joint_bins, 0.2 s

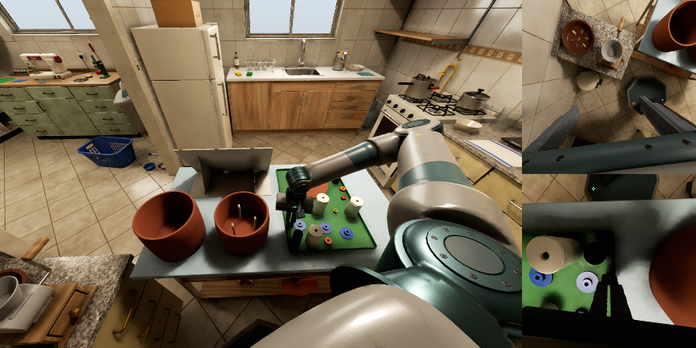R joints 80 68 -112 132 -115 70 -72, 395 -343 42, 0 0 -100, 62 78 0, 7. L joints 13 122 9 114 128 -96 25, 366 482 501, 0 0 -100, 0 -100 0, 128. Torso joints 821. Base. Head -31 43. Camera 125 -42 691, 63 -37 -68, -51 -86 0

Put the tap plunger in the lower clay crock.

137 132 133 135 139 137 126 0 128 128 128 128 128 128 128 255 128 128 128 128 128 128
